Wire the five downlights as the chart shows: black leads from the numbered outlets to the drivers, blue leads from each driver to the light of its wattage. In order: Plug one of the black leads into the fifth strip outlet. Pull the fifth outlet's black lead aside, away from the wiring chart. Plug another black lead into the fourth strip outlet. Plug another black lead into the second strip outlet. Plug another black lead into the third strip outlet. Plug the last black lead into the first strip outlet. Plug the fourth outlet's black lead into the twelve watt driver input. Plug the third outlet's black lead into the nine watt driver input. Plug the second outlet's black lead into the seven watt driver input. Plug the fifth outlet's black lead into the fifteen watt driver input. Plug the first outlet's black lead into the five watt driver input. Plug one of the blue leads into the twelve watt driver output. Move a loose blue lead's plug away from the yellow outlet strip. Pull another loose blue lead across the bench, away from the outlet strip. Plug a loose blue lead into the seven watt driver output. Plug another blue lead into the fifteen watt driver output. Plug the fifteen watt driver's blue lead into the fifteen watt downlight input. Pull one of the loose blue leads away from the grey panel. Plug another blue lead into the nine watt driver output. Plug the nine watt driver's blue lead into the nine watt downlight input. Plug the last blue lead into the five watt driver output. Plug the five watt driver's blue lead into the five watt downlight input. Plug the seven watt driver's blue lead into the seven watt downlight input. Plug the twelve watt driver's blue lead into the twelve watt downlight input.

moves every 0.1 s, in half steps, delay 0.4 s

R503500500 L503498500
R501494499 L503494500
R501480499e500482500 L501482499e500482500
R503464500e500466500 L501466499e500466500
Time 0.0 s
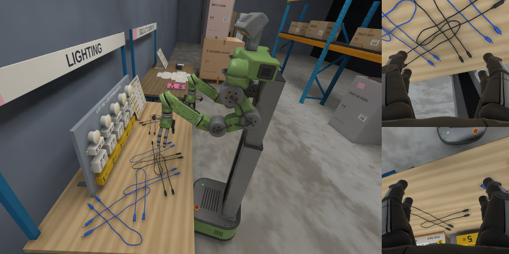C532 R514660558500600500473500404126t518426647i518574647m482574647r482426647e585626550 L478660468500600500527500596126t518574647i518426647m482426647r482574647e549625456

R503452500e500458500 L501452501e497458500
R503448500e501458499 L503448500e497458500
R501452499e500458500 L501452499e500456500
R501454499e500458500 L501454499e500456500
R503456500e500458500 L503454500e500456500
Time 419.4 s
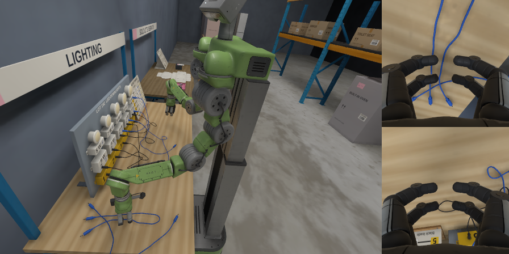C532 R476678573500600500482500402022t518481631i518519631m482519631r482480631e519624509 L444702368499600506528506404022t519519631i518481631m482481631r482519631e514633397

L418496499
L443496500
L465496500
L486498499
hold
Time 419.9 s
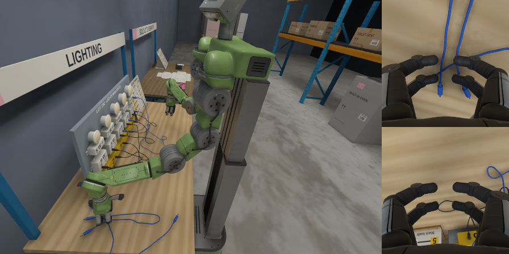C532 R476678573500600500482500402022t518481631i518519631m482519631r482480631e519624509 L418707370499600506528506404022t519519631i518481631m482481631r482519631e490629390

L503500500
hold
L499500499500502500500
L486506494
L472514490500504500500
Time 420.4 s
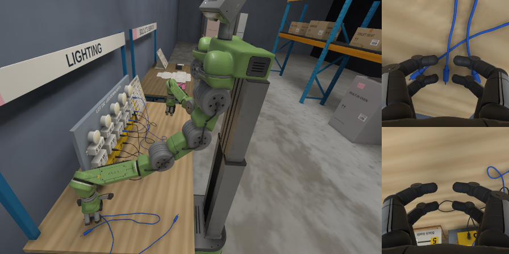C532 R476678573500600500482500402022t518481631i518519631m482519631r482480631e519624509 L409707370498600506528506404022t519519631i518481631m482481631r482519631e481626389

L476518492
L490516495
L504510499
L511502501
L518498505
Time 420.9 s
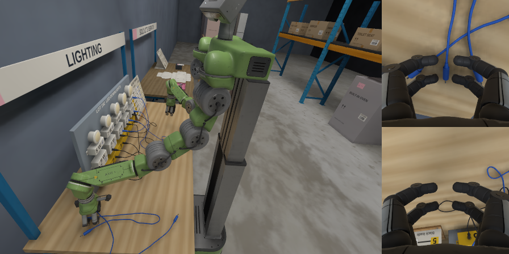C532 R476678573500600500482500402022t518481631i518519631m482519631r482480631e519624509 L405709369499600506526506404022t519519631i518481631m482481631r482519631e477624387

L521498505
L517498504
L511500503
L506506500
L503510500
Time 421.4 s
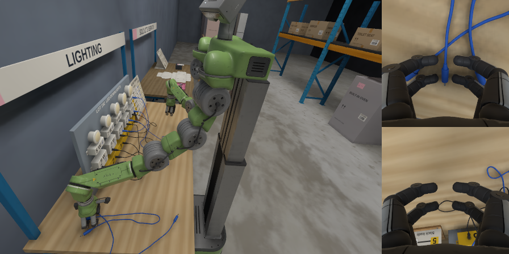C532 R476678573500600500482500402022t518481631i518519631m482519631r482480631e519624509 L406712368499600506526506404022t519519631i518481631m482481631r482519631e477624387

hold
hold
hold
hold
Lt500498500i500502500m500502500r500498500
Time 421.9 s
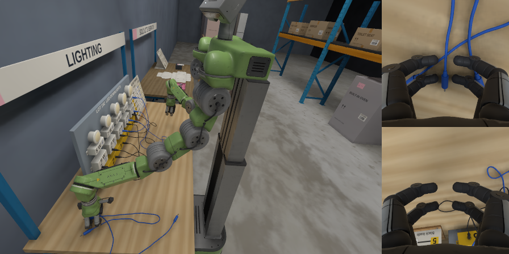C532 R476678573500600500482500402022t518481631i518519631m482519631r482480631e519624509 L408713369498600506526506404022t519519630i518481631m482481631r482519631e479626388

Lt500495500i500505500m500505500r500495500
hold
Lt500496500i500505500m500505500r500495500
Lt500497501i500506500m500505500r500495501
Lm500505500
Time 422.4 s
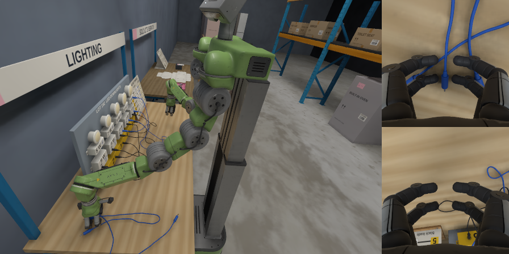C532 R476678573500600500482500402022t518481631i518519631m482519631r482480631e519624509 L408713369498600506526506404021t519519630i518482631m482481631r482519630e479626388

Lt500497500i500506499m500502500r500500501
Lt500496500i500506500m500500499r500501500
Lt500496499i500506499
L503502500t500496500i500505500
Lt500496500i500506500
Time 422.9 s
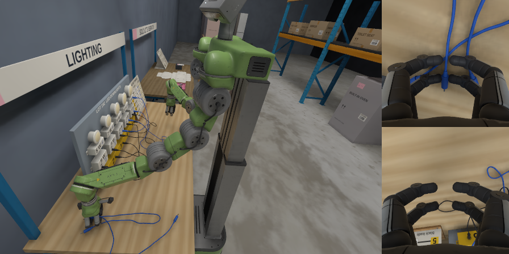C532 R476678573500600500482500402022t518481631i518519631m482519631r482480631e519624509 L408713369498600506526506404008t519513631i518489631m482487631r482513631e479626388

Lt500500499i500501499r500499500
Lt500495496i500509494m500508496r500491496
Lt500489492i500517487m500517490r500483490
Lt500484489i500523482m500523485r500477484
L501494499r500478485
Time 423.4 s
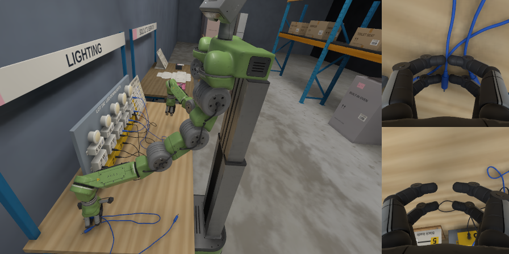C532 R476678573500600500482500402022t518481631i518519631m482519631r482480631e519624509 L408713369498600506526506404001t519510632i518493632m482486631r482514631e479626388

L501486499
L499478499
L500472500
L501470501
L501472499
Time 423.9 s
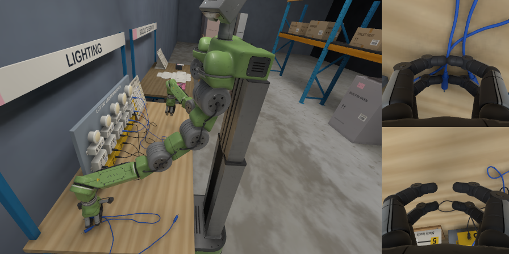C532 R476678573500600500482500402022t518481631i518519631m482519631r482480631e519624509 L408712369499600506526506404000t519509630i518495630m482489629r482511629e479626388

L501482499
L503492500500502500500
hold
L500500500500500500500
hold
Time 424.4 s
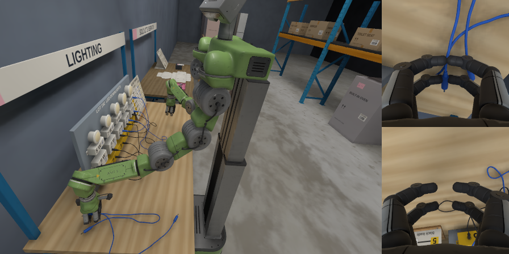C532 R476678573500600500482500402022t518481631i518519631m482519631r482480631e519624509 L408705369498600506526506404000t519509630i518495630m482489629r482511629e481625388

hold
L503498500
hold
hold
hold
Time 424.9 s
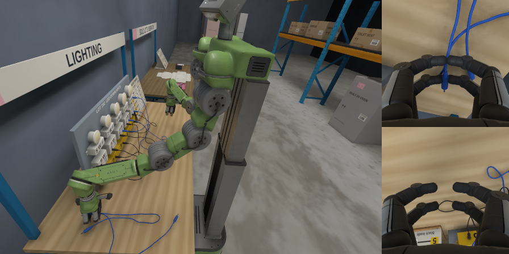C532 R476678573500600500482500402022t518481631i518519631m482519631r482480631e519624509 L408705369498600506525506403000t519509630i518495630m482489629r482511629e481625388

hold
hold
hold
hold
Lt499516509i500504502
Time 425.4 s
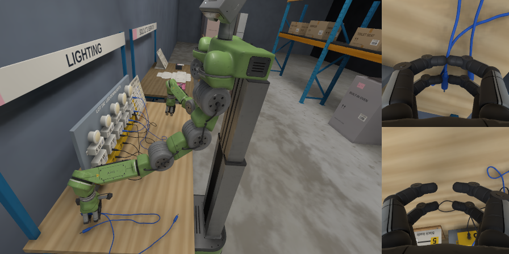C532 R476678573500600500482500402022t518481631i518519631m482519631r482480631e519624509 L408705369498600506525506403000t519509630i518495630m482489629r482511629e481625388

Lt499525511i500489506
Lt500525511i500489506
Lt500519506i500488506
Lt500510502i500488505
Li500487504
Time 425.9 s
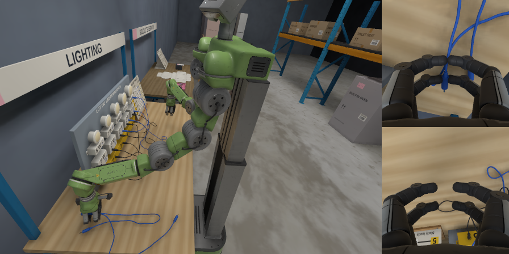C532 R476678573500600500482500402022t518481631i518519631m482519631r482480631e519624509 L408705369498600506525506403001t519513633i518497631m482489629r482511629e481625388

Lt500502500i500487504
Li500488503
hold
hold
L510480499
